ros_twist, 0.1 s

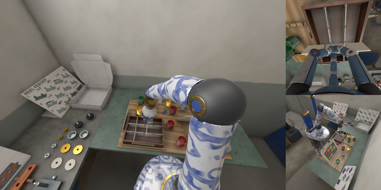R 412 151 970, 1 3 -100, -80 60 1, 0, tips 0 -5 146, 6 3 146, -8 6 146. Base. Camera 22 158 1566, 73 6 -68, 8 -100 0

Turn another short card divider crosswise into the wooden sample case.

twist: {linear: {x: -0.033, y: 0.059, z: -0.099}, angular: {x: 0.02, y: 0.01, z: 0.15}}
gripper: {position: 0.042}
thumb: {thumb_x: 0.000, thumb_y: 0.000, thumb_z: 0.000}
index: {index_x: 0.000, index_y: 0.000, index_z: 0.000}
middle: {middle_x: 0.000, middle_y: 0.000, middle_z: 0.000}
cmd_vel: {linear: {x: 0.000, y: 0.000}, angular: {z: 0.00}}
